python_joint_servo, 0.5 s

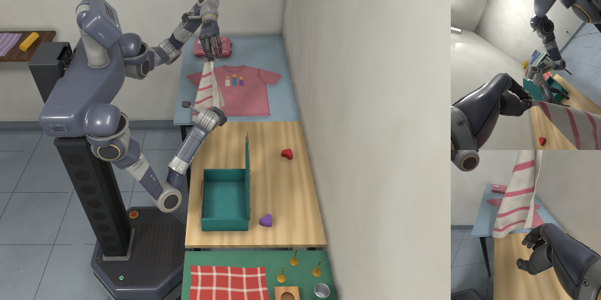R joints -5 29 -34 104 46 -83 4, 356 132 151, -27 33 -90, 53 83 15, 34, tips 15 23 125, 21 71 125, 4 71 125, -13 72 122, -28 74 110. L joints 68 73 -38 90 133 -106 -60, 372 260 383, 20 -46 -86, 18 88 -43, 0, tips 15 -42 124, 21 -50 126, 8 -49 127, -12 -47 121, -28 -49 109. Torso joints 548. Base. Camera 427 -1057 1178, 0 71 -70, 100 -1 -1
right.servo_j([-0.081, 0.508, -0.587, 1.822, 0.809, -1.447, 0.065])
right.gripper.move(0.034)
right.move_thumb(0.015, 0.023, 0.125)
right.move_index(0.021, 0.071, 0.125)
right.move_middle(0.004, 0.071, 0.125)
right.move_ring(-0.013, 0.072, 0.122)
right.move_little(-0.028, 0.074, 0.110)
left.servo_j([1.187, 1.271, -0.658, 1.578, 2.317, -1.852, -1.042])
left.gripper.move(0.000)
left.move_thumb(0.015, -0.042, 0.124)
left.move_index(0.021, -0.050, 0.126)
left.move_middle(0.008, -0.049, 0.127)
left.move_ring(-0.012, -0.047, 0.121)
left.move_little(-0.028, -0.049, 0.109)
torso.move(0.548)
base.move(0.000, 0.000, 0.000)

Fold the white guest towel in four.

right.servo_j([-0.113, 0.504, -0.487, 1.635, 1.021, -1.349, 0.133])
right.move_thumb(0.015, 0.022, 0.124)
right.move_index(0.021, 0.072, 0.126)
left.servo_j([1.276, 1.223, -0.599, 1.661, 2.381, -1.900, -1.042])
left.move_thumb(0.020, -0.072, 0.109)
left.move_index(0.019, -0.031, 0.117)
left.move_middle(0.005, -0.037, 0.121)
left.move_ring(-0.012, -0.046, 0.121)
